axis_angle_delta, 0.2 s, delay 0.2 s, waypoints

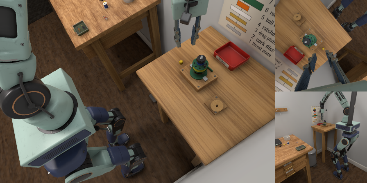R 542 -7 982, 0 0 -100, -88 48 0, 40. Base. Camera 243 -357 1479, 8 48 -87, 85 -50 -19

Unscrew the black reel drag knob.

position: 1.1 -4.1 2.0; rotation: -0.01 0.00 -1.00 16.4
base: 0.0 0.0 0.0
